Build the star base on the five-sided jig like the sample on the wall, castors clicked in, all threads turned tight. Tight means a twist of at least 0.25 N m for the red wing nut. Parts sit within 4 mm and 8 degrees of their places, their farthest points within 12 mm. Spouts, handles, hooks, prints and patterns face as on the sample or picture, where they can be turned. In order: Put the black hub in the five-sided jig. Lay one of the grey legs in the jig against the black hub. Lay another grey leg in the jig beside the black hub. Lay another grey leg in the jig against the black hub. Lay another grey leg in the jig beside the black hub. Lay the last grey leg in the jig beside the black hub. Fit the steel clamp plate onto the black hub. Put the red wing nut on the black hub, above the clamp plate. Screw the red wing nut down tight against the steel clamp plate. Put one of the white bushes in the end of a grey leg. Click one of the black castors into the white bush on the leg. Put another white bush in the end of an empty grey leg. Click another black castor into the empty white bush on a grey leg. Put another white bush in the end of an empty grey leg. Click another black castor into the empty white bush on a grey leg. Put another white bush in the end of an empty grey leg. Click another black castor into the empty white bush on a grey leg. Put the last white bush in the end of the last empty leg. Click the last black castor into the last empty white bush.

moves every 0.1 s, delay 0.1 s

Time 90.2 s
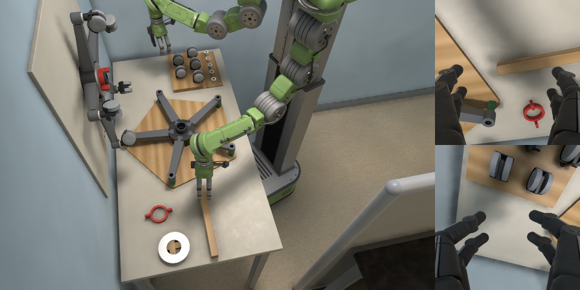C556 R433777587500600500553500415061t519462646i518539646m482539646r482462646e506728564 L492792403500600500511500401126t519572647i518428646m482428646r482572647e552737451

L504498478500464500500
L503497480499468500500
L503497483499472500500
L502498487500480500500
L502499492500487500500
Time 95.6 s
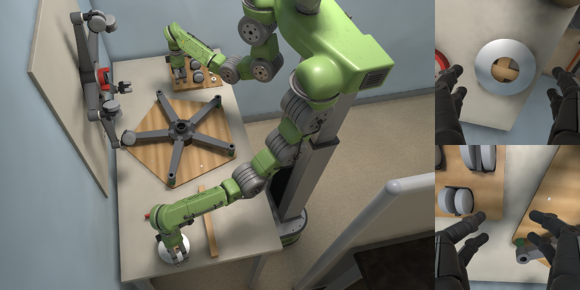C556 R457793551500600500529500404061t519462646i518539646m482539646r482462646e521743510 L463806347499600500548500412126t519572647i518428646m482428646r482572647e531750384

L500508501
L498516502
L498521503
L499520501500500500500
L501518501
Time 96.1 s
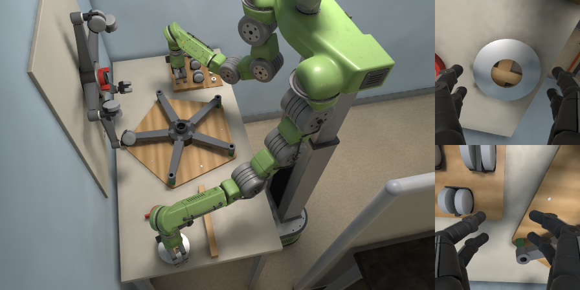C556 R457793551500600500529500404061t519462646i518539646m482539646r482462646e521743510 L462811348500600500548500412126t519572647i518428646m482428646r482572647e531751384

L501512500
L501506500
hold
hold
hold
hold
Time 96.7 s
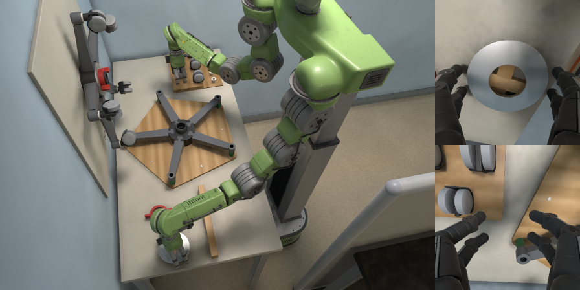C556 R457793551500600500529500404061t519462646i518539646m482539646r482462646e521743510 L462817348500600500548500412126t519572647i518428646m482428646r482572647e531751384

hold
L501500499
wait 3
R509500508500501502500t500505500i500495500m500495500r500506500 L501498500t500494500i500506500m500506500r500495500
R519500517499501504500t500511500i500489500m500489500r500511500 Lt500489500i500512500m500512500r500489500
R532501526498502506500t500512500i500488500m500488500r500512500 Lt500489500i500512500m500512500r500489500
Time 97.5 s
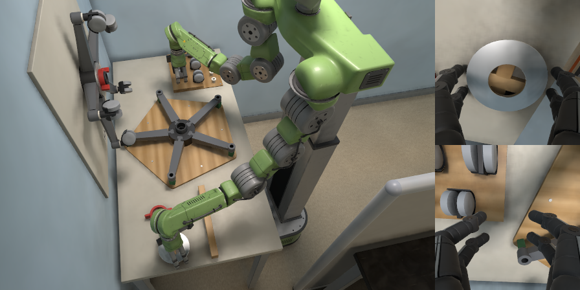C556 R460793554498600499528500404052t519467646i518534646m482534646r482467646e523744510 L462817348500600500548500412115t519566647i518435647m482434647r482566647e531751384

R541501530498503507500t500501500i500497500m500497500r500503500 Lt500492500i500510500m500511500r500489500
R548502529498504508500t500506499i500490498m500490498r500510498 Lt500497500i500502500m500501500r500500499
R551503526498503509500t500502500i500496500m500497500r500503500 Lt500500501i500511502m500510502r500490502
R552507520498503508500t500505499i500493499m500493499r500507499 Lt500492503i500522503m500520502r500479503
R551512515499503507500t500500501i500501501m500501501r500499501 L501497500t500486503i500529502m500528502r500471503
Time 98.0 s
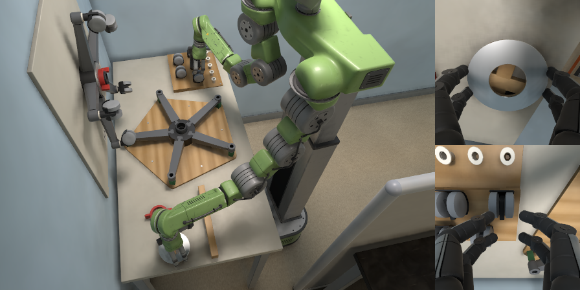C556 R480794567484599496523500403034t519475646i518524646m482524646r482476646e532746508 L462817348500600500548500412108t519562647i518439646m482440647r482563646e531751384

R541520509499503506500t500503499i500495499m500495499r500505499 L501489500t500485502i500527501m500525501
R528525504499502504500t500499501i500502501m500502501r500498501 L501480503i500525501m500524501r500470502
R514523502 L500475517500502500500m500523501
R506517501 L501474534500503500500
R501509501r500498500 L501475547501503500500
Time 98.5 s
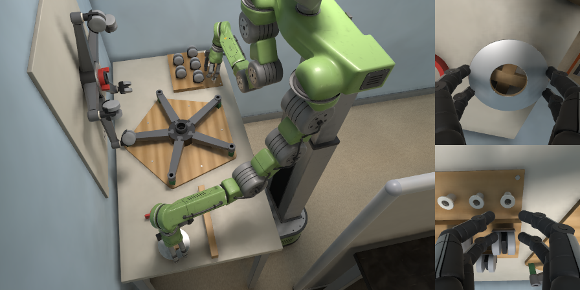C556 R495804570476597495520500402033t519475647i518524646m482524646r482476646e538749502 L463810352500600500547500412106t519562648i518440647m482442647r482563647e531751385

R501503501 L500476552501503500500
R501500501 L500478553500503500500
L501479553500504500500
L501480553501504499500
L501482554501504499500
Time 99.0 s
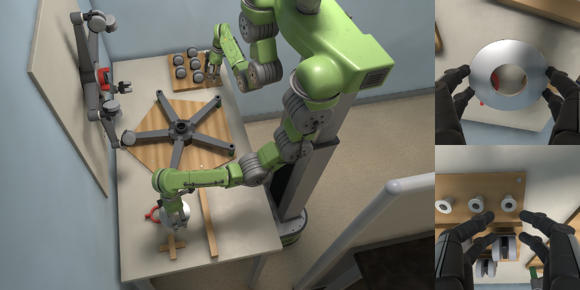C556 R495806570477597495520500402034t519475647i518525646m482525646r482475646e538750502 L463799378500600499542500409106t519562648i518440647m482442647r482563647e536753395

L500486555501503500500
L501490556501503500500
L501494556501504500500
L501495556501504500500
L501497556501504500500
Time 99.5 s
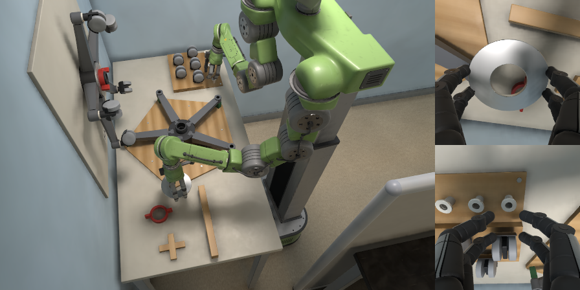C556 R495806570477597495520500402034t519475647i518525646m482525646r482475646e538750502 L463794406500600500536500407106t518562648i518440647m482442647r482563647e537752403

L501497555500504500500
L502497555500504500500
L501496555501504500500
L501497556501504500500
L501497556501504500500
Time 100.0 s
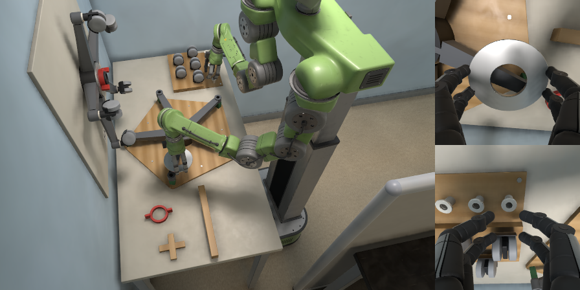C556 R495806570477597495520500402034t519475647i518525646m482525646r482475646e538750502 L463793435500600499530499404106t518562648i518440647m482442647r482563647e534751412

L502496555501503500500
L502497554501503500500
L501499555501504501500
L501501554501504501500
L501503548501503500500
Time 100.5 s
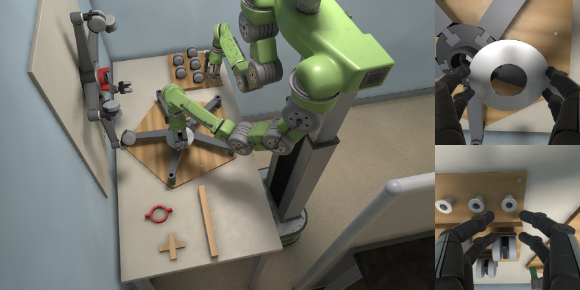C556 R495806570477597495520500402034t519475647i518525646m482525646r482475646e538750502 L463793464500600499523499403106t518562648i518440647m482442647r482563647e528748425

L501505539501502500500
L501505527501502501500
L501504517
L501501507
L501499501501500500500
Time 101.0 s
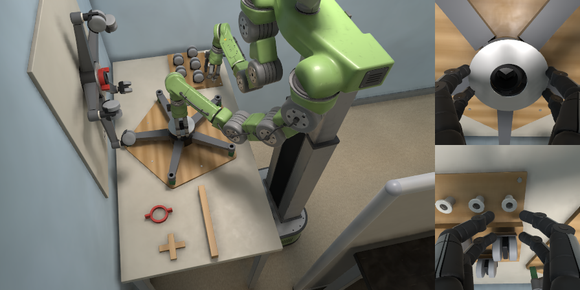C556 R495806570477597495520500402034t519475647i518525646m482525646r482475646e538750502 L463797480500600499520499402106t518562648i518440647m482442647r482563647e525744434

hold
L501498499
hold
hold
R501499499 Lt500486502r500469502
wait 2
R501499499 L500499500
L499501501
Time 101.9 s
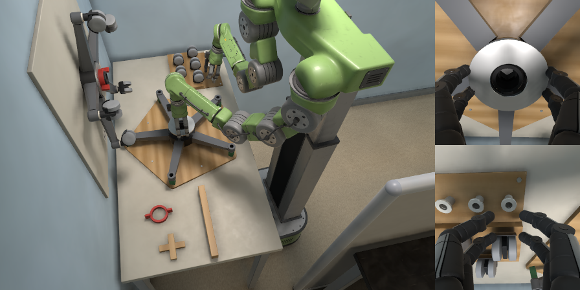C556 R495806570477597495520500402034t519475647i518525646m482525646r482475646e538750502 L463796480500600500520500402106t518562648i518440647m482442647r482563647e525744434

L499504500
L501507499
L501510499
L502512500
L502512499
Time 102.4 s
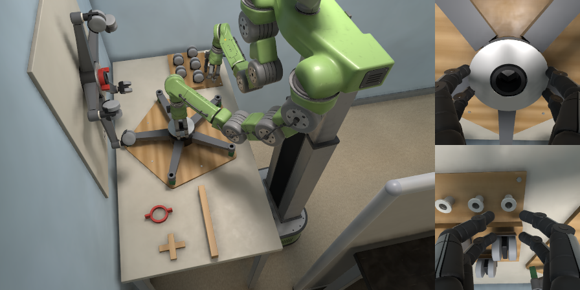C556 R495806570477597495520500402034t519475647i518525646m482525646r482475646e538750502 L462800480500600500520500402106t518562648i518440647m482442647r482563647e524744435

L501509499
hold
hold
L502500499
hold
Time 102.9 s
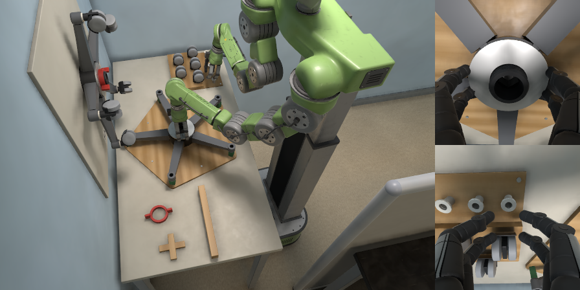C556 R495806570477597495520500402034t519475647i518525646m482525646r482475646e538750502 L462804480500600500520501402106t518562648i518440647m482442647r482563647e525745434

L502502499t500490501i500519501m500518501r500477502
Lt500497501i500506501m500506501r500492502
Lt500501500i500499500m500499500r500501500
Lt500501500i500499500m500499500r500501500
Lt500501500i500498500m500498500r500501500
Lt500502500i500498500m500497500r500502500
L501500499t500506499i500494500m500492500r500506500
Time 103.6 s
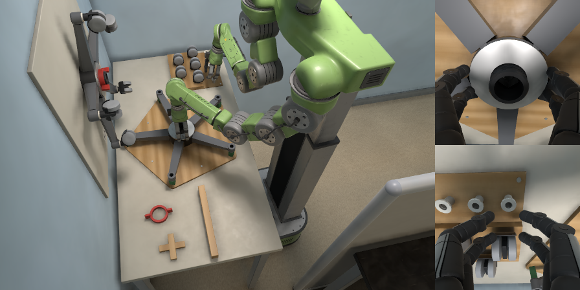C556 R495806570477597495520500402034t519475647i518525646m482525646r482475646e538750502 L462804480500600500520501402111t518565648i518437647m482440647r482566647e525745434

L501491499i500494500m500490500r500507500
L501481497t500503499m500490499
L499475485i500498500m500497500r500499500
L496476469m500501500r500497500
L493483455500499500500r500497500
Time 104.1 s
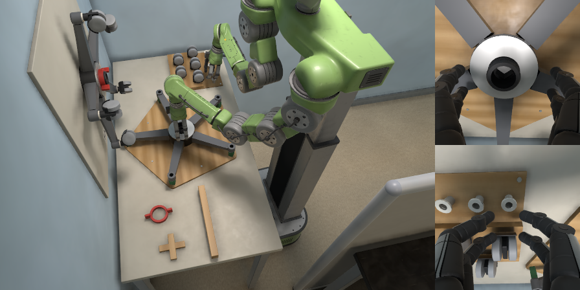C556 R495806570477597495520500402034t519475647i518525646m482525646r482475646e538750502 L462797477500600500520500402122t518569647i518431647m482429647r482571647e525745433

L491491446
L491497441499498499500
L491499440499498499500
L491500441499498500500
L490501442
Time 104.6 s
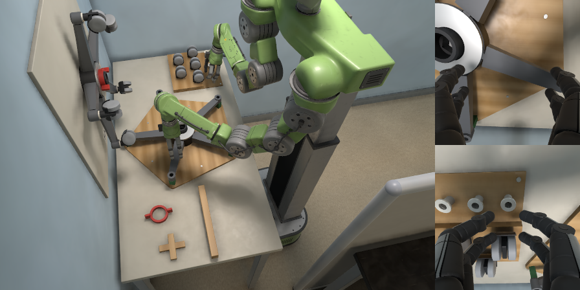C556 R495806570477597495520500402034t519475647i518525646m482525646r482475646e538750502 L457793449500600501523501403123t518569647i518431647m482431647r482569647e526748421

L491501442499498500500
L491501441
L491502441
L490502441500499500500
L490502442500498500500
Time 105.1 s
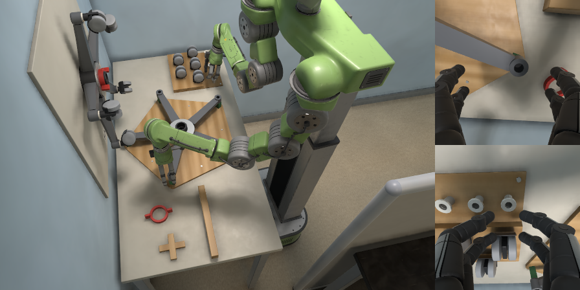C556 R495806570477597495520500402034t519475647i518525646m482525646r482475646e538750502 L451795419500600500525500403123t518569647i518431647m482431647r482569647e526749410

L491503442499498500500
L491510444499498500500
L492518448
L494527457499499501500
L496529467499499501500
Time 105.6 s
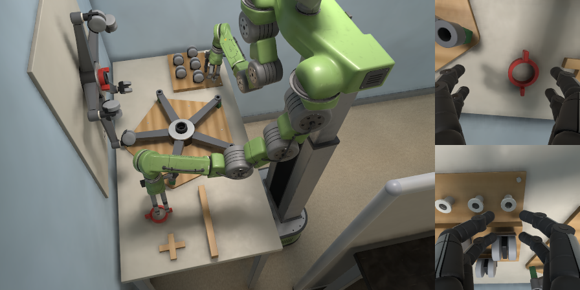C556 R495806570477597495520500402034t519475647i518525646m482525646r482475646e538750502 L446800391501600501528500404123t518569647i518431647m482431647r482569647e522748399

L497524479
L498516487
L500508494
hold
hold
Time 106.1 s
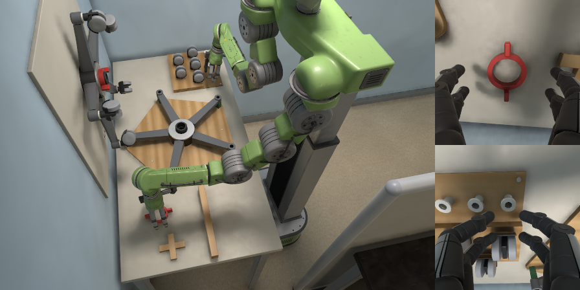C556 R495806570477597495520500402034t519475647i518525646m482525646r482475646e538750502 L445810382501600500528500404123t518569647i518431647m482431647r482569647e521748395

hold
L500506500t500498500i500503500m500502500r500497500
L500513500t500492500i500508500m500508500r500492500
L500517500500499500500t500489500i500512500m500512500r500488500
L500517500t500490500i500511500m500511500r500489500
